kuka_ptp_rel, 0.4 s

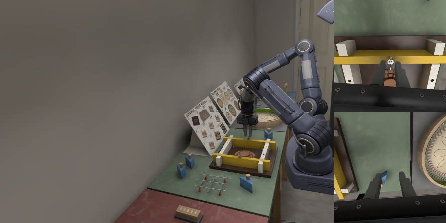R joints 30 10 22 106 -26 64 3, 392 -331 1017, 0 0 -100, -1 -100 0, 36. L joints -31 53 19 91 -35 58 -28, 392 -106 924, 0 0 -100, -99 10 0, 18. Torso joints 524. Base. Camera 100 1275 1564, 49 -82 -30, -87 -48 -13

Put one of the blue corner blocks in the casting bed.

R: PTP_REL {A1 -0.02, A2 0.07, A3 0.00, A4 -0.07, A5 -0.02, A6 0.03, A7 0.02}
L: PTP_REL {A1 7.14, A2 -4.02, A3 0.59, A4 -3.16, A5 0.66, A6 4.93, A7 -10.41}
L: GRIP(42.4)
